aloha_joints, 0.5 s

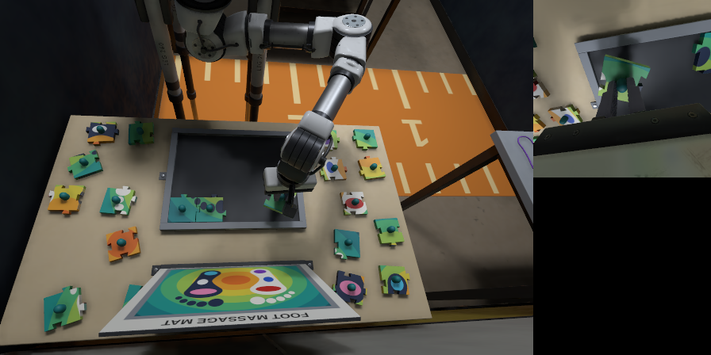R joints -85 100 85 115 79 91 -35, 633 194 86, 0 0 -100, 8 -100 0, 17. Torso joints 554. Base. Camera 880 69 711, -43 13 -89, 5 99 12
[-1.481, 1.742, 1.478, 2.012, 1.375, 1.583, -0.616, 0.15, 0.554, 0.000, 0.000, 0.000]

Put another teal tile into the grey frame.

[-1.275, 1.774, 1.546, 2.116, 1.383, 1.481, -1.312, 0.00, 0.553, 0.000, 0.000, 0.000]
